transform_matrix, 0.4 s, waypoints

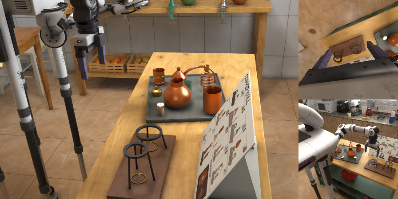R 557 -270 1146, 0 0 -100, 0 100 0, 110. Base. Camera 1116 -1192 1592, -33 81 -48, 94 34 -6
matrix: -1.000 0.001 -0.001 0.557 0.001 1.000 -0.001 -0.270 0.001 -0.001 -1.000 1.146; gripper: 0.110
base: 0.000 0.000 0.000

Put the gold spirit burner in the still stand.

matrix: -1.000 -0.009 0.000 0.561 -0.009 1.000 0.001 -0.232 0.000 0.001 -1.000 1.126
